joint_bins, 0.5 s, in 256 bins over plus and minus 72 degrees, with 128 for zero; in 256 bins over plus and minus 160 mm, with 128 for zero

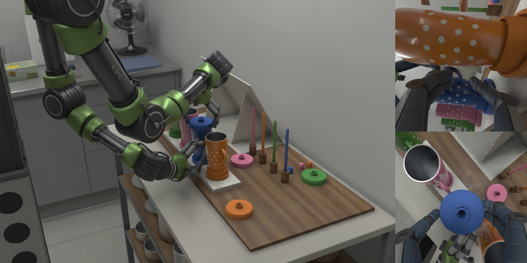R joints -28 21 85 45 -107 71, 507 113 1080, 16 23 -96, 82 -58 -1, 77, tips 0 -47 145, 12 46 146, -12 48 147. L joints -52 -5 72 -64 -63 101, 490 57 996, 93 33 14, 13 5 -99, 30, tips 0 24 146, 12 -23 146, -12 -23 147. Torso joints 837. Base. Camera -38 -1155 1698, 35 83 -43, 91 -40 -4

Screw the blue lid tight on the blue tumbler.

123 117 144 118 161 171 119 128 137 127 128 121 128 128 122 128 128 128 128 128 128 128 60 128 128 128 128 128 128 128 128 128 128 128 128 128
